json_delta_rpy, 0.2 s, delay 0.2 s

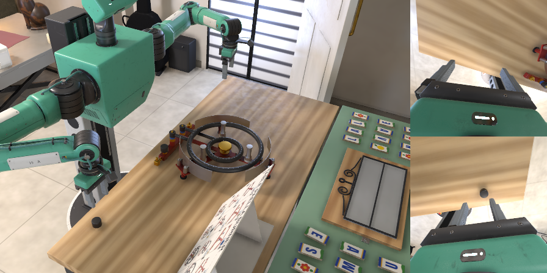R 315 -416 122, 0 0 -100, 1 -100 0, 52. L 343 456 173, 0 0 -100, 18 -98 0, 110. Base. Camera 968 -974 1006, -36 70 -62, 88 48 3

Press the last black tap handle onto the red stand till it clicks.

{"right": {"position": {"x": -0.1, "y": -1.0, "z": -9.7}}, "left": {"position": {"x": 0.5, "y": -0.3, "z": -0.1}}}
